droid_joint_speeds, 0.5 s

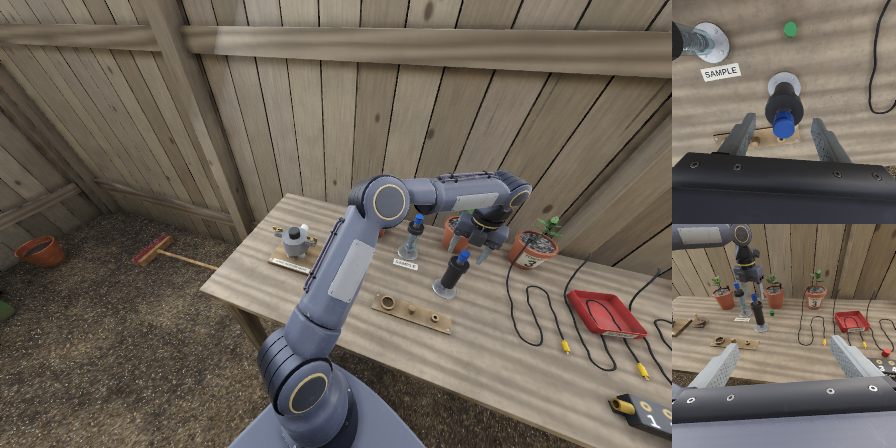R joints 45 -30 -9 125 54 79 71, 299 -285 352, 75 56 -36, 60 -80 1, 110. L joints -7 50 22 57 -36 85 -140, 591 96 190, 0 1 -100, 19 -98 -1, 67. Torso joints 497. Base. Head 46 43. Camera 30 59 696, 51 53 -68, 72 -70 0

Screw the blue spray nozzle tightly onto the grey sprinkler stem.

[0.00, 0.00, 0.00, 0.00, 0.00, 0.00, 0.00, 0.00, 0.03, 0.05, -0.06, 0.12, 0.01, -0.18, 0.23, 0.39, 0.000, 0.000, 0.000, 0.000, 0.00, 0.00]
